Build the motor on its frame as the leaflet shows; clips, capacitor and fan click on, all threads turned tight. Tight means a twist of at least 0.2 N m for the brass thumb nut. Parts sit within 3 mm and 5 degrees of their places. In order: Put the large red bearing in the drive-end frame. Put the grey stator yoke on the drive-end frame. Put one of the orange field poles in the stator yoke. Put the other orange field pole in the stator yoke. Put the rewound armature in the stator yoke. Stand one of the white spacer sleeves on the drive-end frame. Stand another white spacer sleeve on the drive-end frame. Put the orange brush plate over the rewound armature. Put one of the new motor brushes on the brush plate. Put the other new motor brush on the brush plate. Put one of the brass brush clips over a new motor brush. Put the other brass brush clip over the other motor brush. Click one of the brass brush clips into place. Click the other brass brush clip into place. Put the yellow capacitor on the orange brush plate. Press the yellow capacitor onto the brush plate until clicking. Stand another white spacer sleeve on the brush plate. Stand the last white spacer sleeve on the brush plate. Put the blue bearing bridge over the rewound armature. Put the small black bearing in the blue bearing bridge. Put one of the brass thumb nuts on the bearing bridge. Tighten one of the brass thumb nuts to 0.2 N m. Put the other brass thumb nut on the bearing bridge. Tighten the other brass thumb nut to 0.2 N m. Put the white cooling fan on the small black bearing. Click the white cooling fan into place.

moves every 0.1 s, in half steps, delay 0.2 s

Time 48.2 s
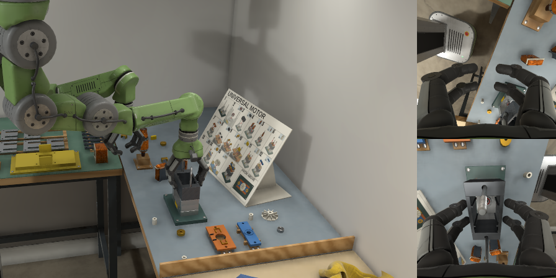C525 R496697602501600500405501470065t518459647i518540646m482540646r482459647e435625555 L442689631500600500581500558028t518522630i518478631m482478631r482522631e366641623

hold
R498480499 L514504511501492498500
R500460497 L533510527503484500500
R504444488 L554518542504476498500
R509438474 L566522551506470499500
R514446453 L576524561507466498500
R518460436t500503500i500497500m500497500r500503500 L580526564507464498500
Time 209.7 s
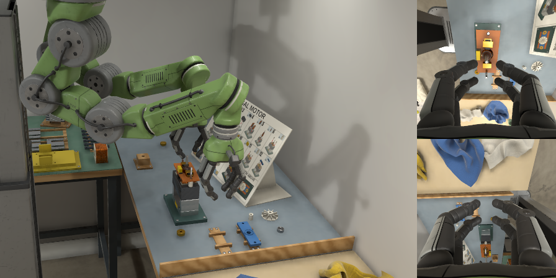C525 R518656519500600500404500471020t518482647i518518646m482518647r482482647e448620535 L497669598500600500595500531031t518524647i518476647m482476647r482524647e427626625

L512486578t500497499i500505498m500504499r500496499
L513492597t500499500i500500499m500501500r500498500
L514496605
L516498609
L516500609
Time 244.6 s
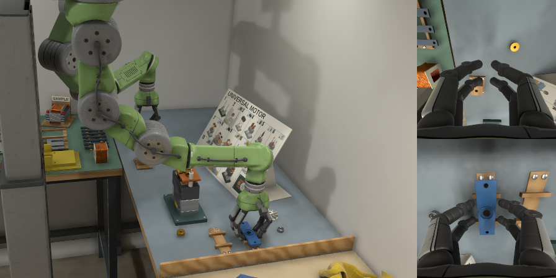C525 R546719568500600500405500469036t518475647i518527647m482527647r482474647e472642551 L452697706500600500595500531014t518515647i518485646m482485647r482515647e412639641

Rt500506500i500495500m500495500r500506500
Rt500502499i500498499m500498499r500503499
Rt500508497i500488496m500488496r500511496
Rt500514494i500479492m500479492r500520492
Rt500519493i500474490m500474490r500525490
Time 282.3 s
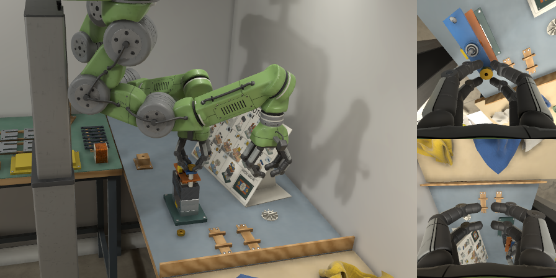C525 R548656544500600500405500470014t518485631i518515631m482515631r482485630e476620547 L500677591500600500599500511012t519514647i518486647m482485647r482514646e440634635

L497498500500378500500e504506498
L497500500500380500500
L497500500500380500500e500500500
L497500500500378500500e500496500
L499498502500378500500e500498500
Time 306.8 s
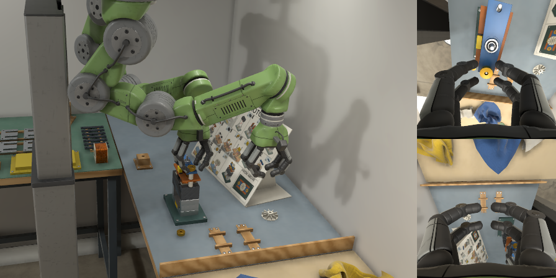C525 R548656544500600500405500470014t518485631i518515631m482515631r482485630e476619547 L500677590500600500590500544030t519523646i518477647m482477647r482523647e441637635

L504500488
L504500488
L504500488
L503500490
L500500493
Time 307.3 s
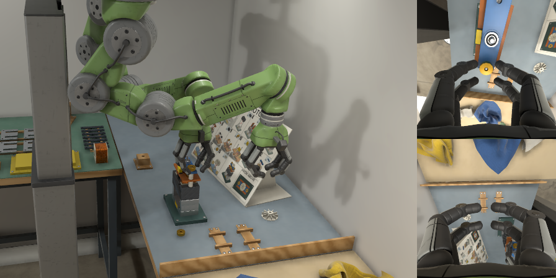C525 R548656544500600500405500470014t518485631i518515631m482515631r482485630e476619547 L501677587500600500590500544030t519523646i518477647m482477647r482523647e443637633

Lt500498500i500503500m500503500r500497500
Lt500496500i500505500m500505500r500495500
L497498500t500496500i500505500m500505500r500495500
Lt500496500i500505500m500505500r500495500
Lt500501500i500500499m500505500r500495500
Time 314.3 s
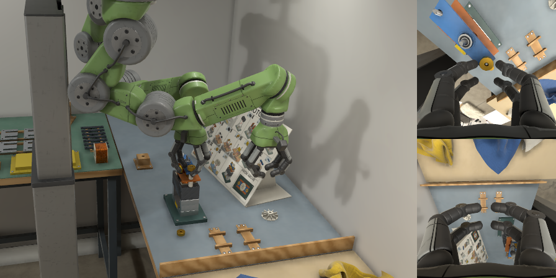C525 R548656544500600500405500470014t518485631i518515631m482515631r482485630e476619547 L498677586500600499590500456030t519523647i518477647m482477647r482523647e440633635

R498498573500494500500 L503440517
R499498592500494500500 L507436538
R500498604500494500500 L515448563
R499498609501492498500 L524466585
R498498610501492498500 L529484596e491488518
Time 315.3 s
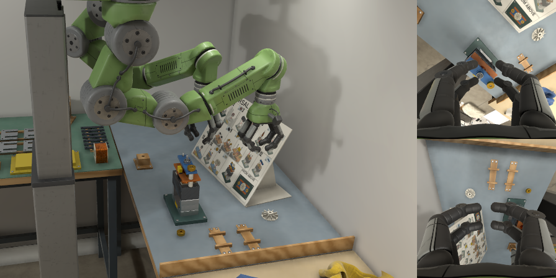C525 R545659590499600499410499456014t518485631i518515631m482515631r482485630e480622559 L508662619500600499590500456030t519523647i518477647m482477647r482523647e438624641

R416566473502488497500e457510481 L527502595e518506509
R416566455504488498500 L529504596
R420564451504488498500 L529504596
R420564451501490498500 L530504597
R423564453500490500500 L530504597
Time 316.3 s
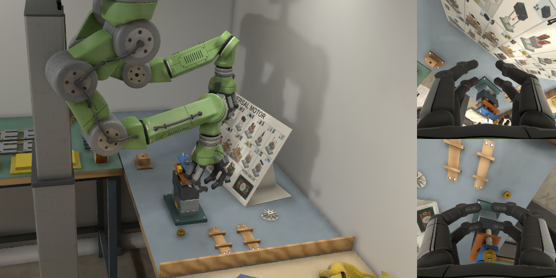C525 R507691574500600500420500440014t518485631i518515631m482515631r482485630e437631537 L522664666500600499590500456030t519523647i518477647m482477647r482523647e451623649

R453538470500494500500 L504498518
R467524481500496500500
R484512491
L500500497500500500500
hold
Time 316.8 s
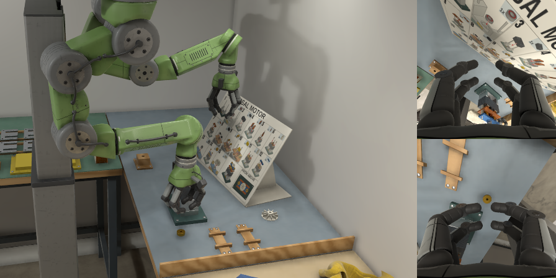C525 R495701566500600500424500435014t518485631i518515631m482515631r482485630e426631532 L524664673500600500590500456030t519523647i518477647m482477647r482523647e454623650

hold
hold
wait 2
L498500499
hold
hold
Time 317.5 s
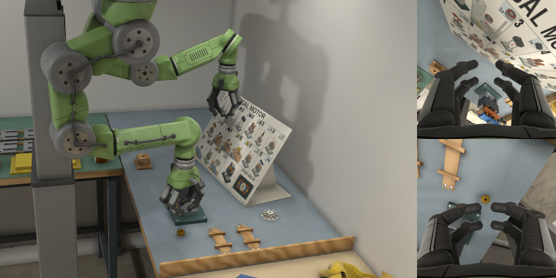C525 R495702566500600500424500435014t518485631i518515631m482515631r482485630e426631532 L525665672500600500590500456030t519523647i518477647m482477647r482523647e454623650

hold
Rt500498502i500502502m500502502r500498502
Rt500488510i500514511m500515511r500486512
Rt500468517i500536517m500536517r500464518
Rt500452514i500548514m500548514r500452514
Rt500460506i500543504m500543504r500457504
hold
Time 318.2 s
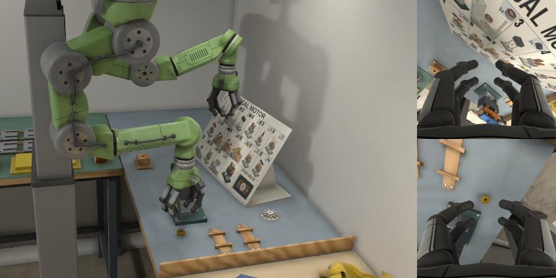C525 R495702566500600500424500435078t518453648i518548649m482548648r482452649e426631532 L525665672500600500590500456030t519523647i518477647m482477647r482523647e454623650

Rt500489498i500512498m500512498r500488498
Ri500505499r500496499
Rt500496499
Rt500497499
R498500499t500510500i500494500m500494500r500505500e500506500
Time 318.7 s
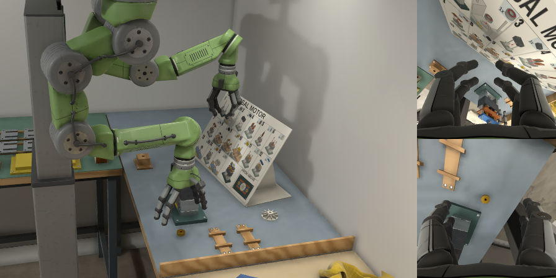C525 R495702566500600500424500435126t518427647i518574647m482575647r482426647e426631532 L525665672500600500590500456030t519523647i518477647m482477647r482523647e454623650

R498504499t500513500i500489500m500488500r500511500e500512500 Le500500500
R498506499t500511500i500489500r500511500
R497504500t500507499i500490499m500491499r500510499
R497504500t500505499i500490499m500490499r500510499
R500506500t500505500i500489500m500489500r500511500
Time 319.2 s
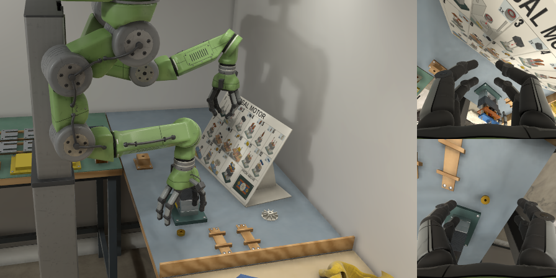C525 R495703566500600500424500435102t518441647i518559647m482560647r482441647e426632532 L525665672500600500590500456030t519523647i518477647m482477647r482523647e454623650

R500506500t500505500i500488500m500489500r500512500
R498506499t500507500i500488500m500488500r500512500
R498506499t500507500i500488500m500489500r500512500
R498506499t500508500i500488500m500488500r500512500
R498506499t500508500i500488500m500488500r500512500
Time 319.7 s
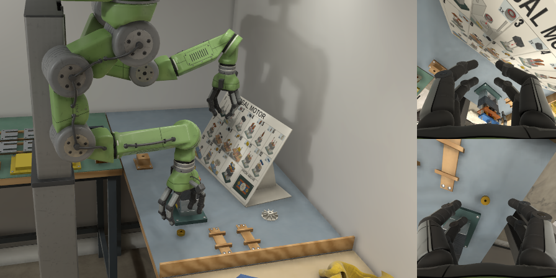C525 R495704566500600500424500435078t518450646i518544647m482544647r482457647e426633532 L525665672500600500590500456030t519523647i518477647m482477647r482523647e454623650

R500506500t500509500i500488500m500488500r500512500
R500506500t500509500i500488500m500488500r500512500
R497506500500498500500t500511500i500488500m500488500r500512500
R497508500t500512500i500488500m500487500r500512500
R498508499t500512500i500489500m500488500r500511500
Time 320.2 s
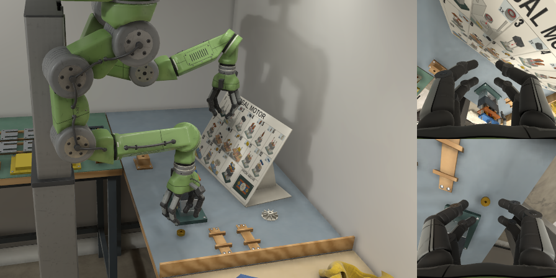C525 R495706566500600500424500435046t518464647i518526647m482527647r482474647e426634532 L525665672500600500590500456030t519523647i518477647m482477647r482523647e454623650

R498508499t500512500i500495500m500494500r500505500
R498508499t500512500i500496500m500496500r500504500
R499508502t500501500i500496499m500496499r500504499
R500508500t500503498i500491497m500490497r500509497
R500508500t500504500i500499500m500499500r500501500
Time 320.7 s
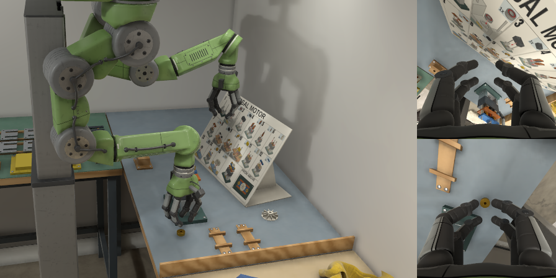C525 R495709566500600500425500434018t518481647i518515647m482516647r482485647e426634532 L525665672500600500590500456030t519523647i518477647m482477647r482523647e454623650

R498508499t500504499i500498499m500498499r500502499
R498508499t500506499i500495498m500495498r500505498
R498510499t500502501i500503501m500503501r500497501
R498508499t500501500i500500501m500499500r500500501
R497506500t500499501i500505502m500505502r500494502
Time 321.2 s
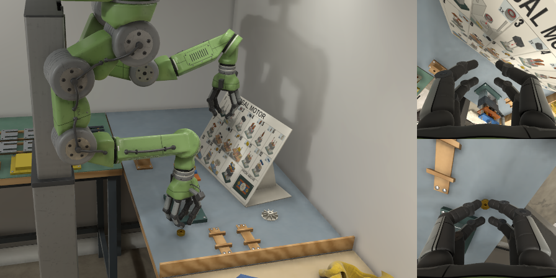C525 R495711566500600500425500434007t518486645i518510645m482510645r482491645e427635532 L525665672500600500590500456030t519523647i518477647m482477647r482523647e454623650

Ri500503501
R500502500
R500504500m500502500r500499500
hold
R498504499
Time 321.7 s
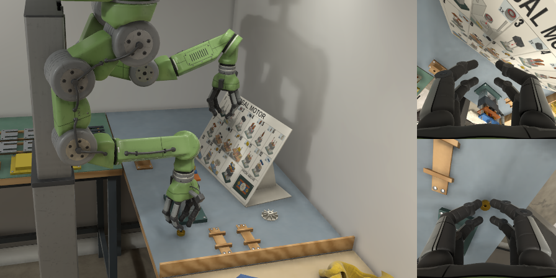C525 R495713566500600500425500434013t518485646i518514647m482514646r482485646e427636532 L525665672500600500590500456030t519523647i518477647m482477647r482523647e454623650

R498504499
R498504499
hold
R498504499
R497504500
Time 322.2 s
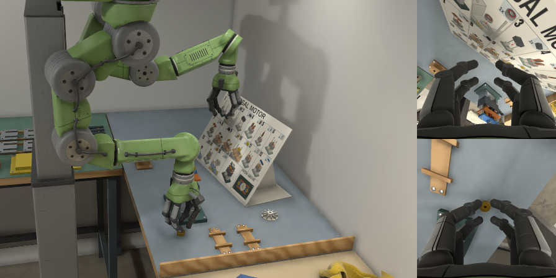C525 R495713566500600500425500434013t518485646i518514647m482515646r482485646e427636532 L525665672500600500590500456030t519523647i518477647m482477647r482523647e454623650

R497504500
hold
hold
hold
R500512503
R502524504
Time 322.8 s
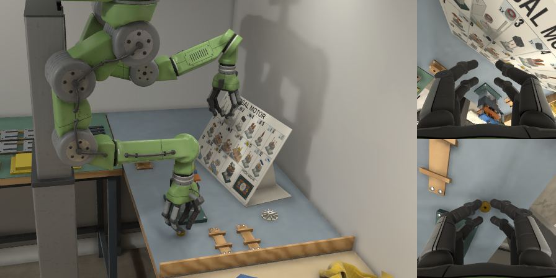C525 R495714566500600500425500434013t518485646i518514647m482515646r482485646e427636532 L525665672500600500590500456030t519523647i518477647m482477647r482523647e454623650

R502526504
R502522501
R500518500
R500512500
R497506500
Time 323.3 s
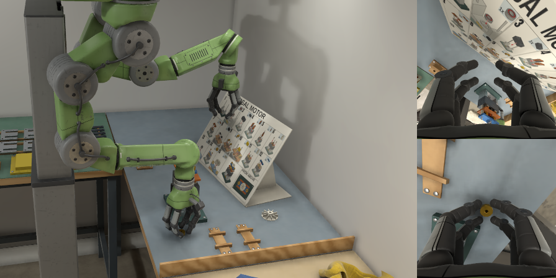C525 R495720567500600500425500434013t518485646i518514647m482515646r482485646e429638533 L525665672500600500590500456030t519523647i518477647m482477647r482523647e454623650

hold
hold
Rt500502500i500498500m500498500r500502500
Rt500504500i500495500m500496500r500504500
Rt500505500m500496500r500504500
Rt500505500i500495500m500496500r500504500
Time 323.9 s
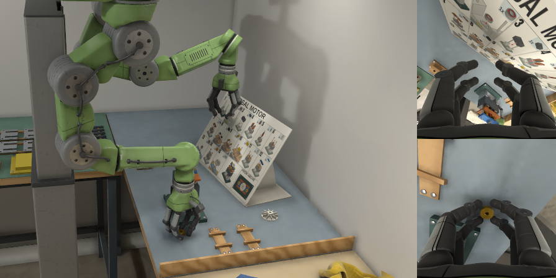C525 R495721567500600500425500434008t518488646i518512646m482513646r482487646e429638533 L525665672500600500590500456030t519523647i518477647m482477647r482523647e454623650

Rt500504500i500495500m500496500r500504500
Rt500504500i500495500m500496500r500504500
Rt500504500i500495500m500495500r500505500
Rt500504500m500495500r500505500
R498502499t500503499i500495498m500496498r500505498
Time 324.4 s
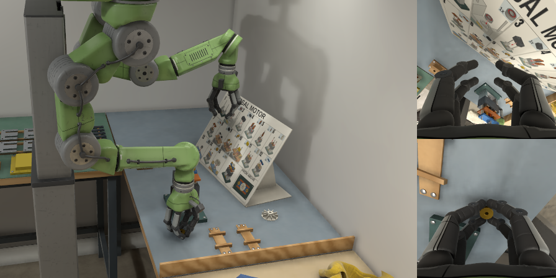C525 R495721567500600500425500434000t518493647i518507647m482508647r482492647e429638533 L525664672500600500590500456030t519523647i518477647m482477647r482523647e454623650

Rt500508496i500488494m500489494r500511494
Rt500512493i500481490m500482490r500518490
Rt500515493i500479489m500480490r500520490
hold
hold
R498480499
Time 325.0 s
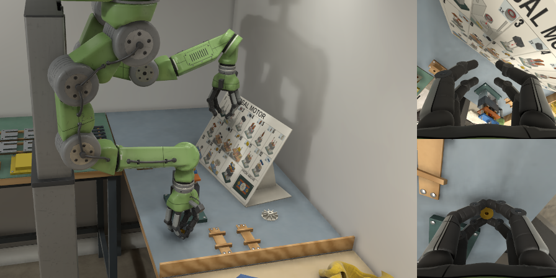C525 R495721567500600500425500434000t518495646i518506646m482505646r482495646e429638533 L525665672500600500590500456030t519523647i518477647m482477647r482523647e454623650

R498458499t500513493e491500496 Le500498500
R500434500
R500416500 L498498499
R499402502500498500500
R499398504499494502500
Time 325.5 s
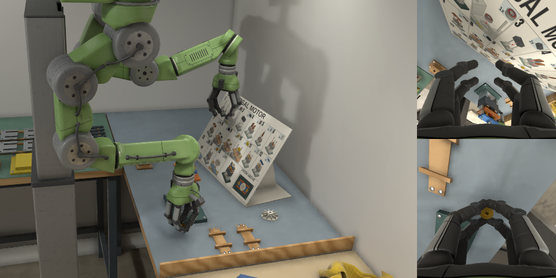C525 R495711567500600500425500434000t519495646i518506646m482505646r482495646e427636532 L525665672500600500590500456030t519523647i518477647m482477647r482523647e454622650

R498398516499482502500
R499402529500468500500
R496406542500452500500
R496410552499440502500
R496420562499426502500e567502510
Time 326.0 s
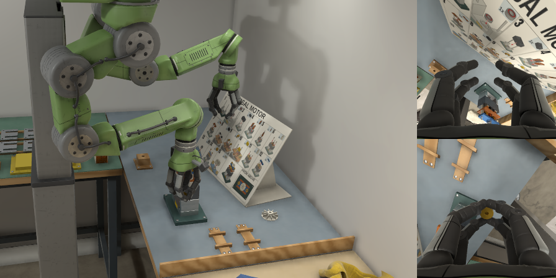C525 R495685571501600500437501423000t519496646i518506646m482505646r482495646e431632529 L525664672500600500590500456030t519523647i518477647m482477647r482523647e454622650

R495434571500418500500
R494452575502414501500
R494468575502410501500
R493482577502410501500e550486537
R495492578500410500500e548500543
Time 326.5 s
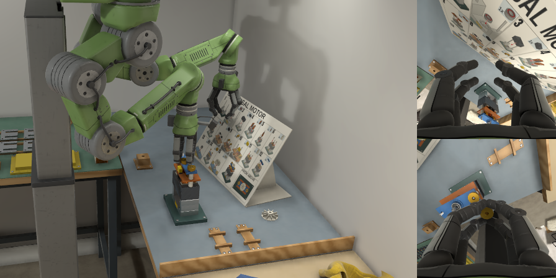C525 R494667588500600500502500400000t519496646i518506646m482505646r482495646e447628533 L525665672500600500590500456030t519523647i518477647m482477647r482523647e454622650

R496498576500410500500e543504546
R495504574502412501500
R495512568503420500500
R494520555503434500500
R495524534503460500500
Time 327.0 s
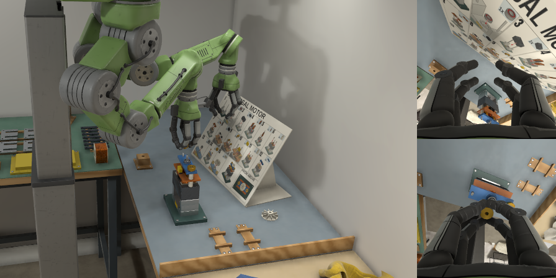C525 R493667608500600499574499432000t519496646i518506646m482505646r482495646e458627545 L525665672500600500590500456030t519523647i518477647m482477647r482523647e454622650

R498528513502482501500
R499520502
hold
hold
hold
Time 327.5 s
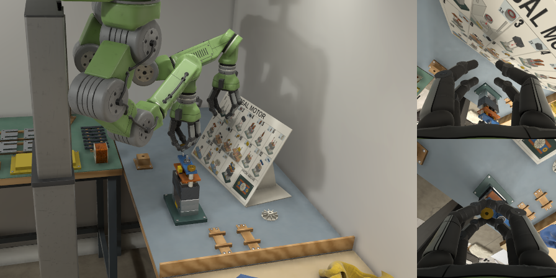C525 R492672615500600499589500454000t519496646i518506646m482505646r482495646e459630548 L525665672500600500590500456030t519523647i518477647m482477647r482523647e454622650

R498502499503482500500
R498504499503464500500
R500508500500458500500
R499510502500464500500
R499514502500480500500
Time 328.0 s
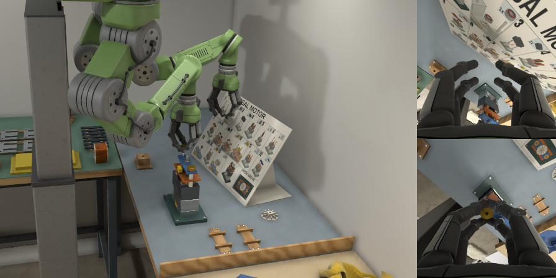C525 R493673615500600500596500472000t519496646i518506646m482505646r482495646e459629548 L525665672500600500590500456030t519523647i518477647m482477647r482523647e454622650

R498516499
R498516499
R497516498
hold
R498502499501500498500
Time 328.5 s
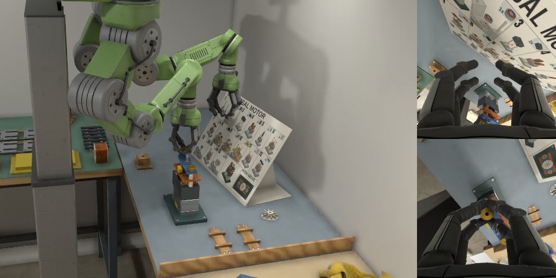C525 R493677615500600500598500481000t519496646i518506646m482505646r482495646e459631547 L525665672500600500590500456030t519523647i518477647m482477647r482523647e454622650

Rt500509496i500485493m500487494r500513494
hold
R498498499500508500500
R500498500500548500500
R500500500500592500500
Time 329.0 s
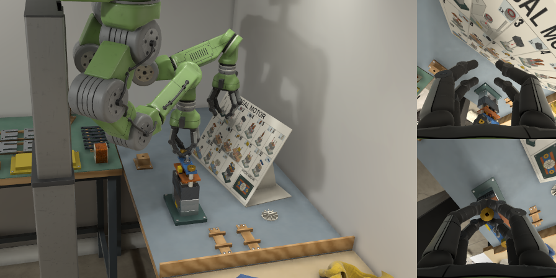C525 R492678615500600501598500479000t519495646i518506646m482506646r482495646e459631547 L525665672500600500590500456030t519523647i518477647m482477647r482523647e454622650

R498500499500614500500t500510495i500484493m500486493r500514493
R498498499500620500500t500511494i500482491m500484492r500516492
R497498500500620500500t500513494i500480490m500482491r500518491
R497498500500620500500t500513493i500479489m500481490r500519490
R497500500500620500500e502506504
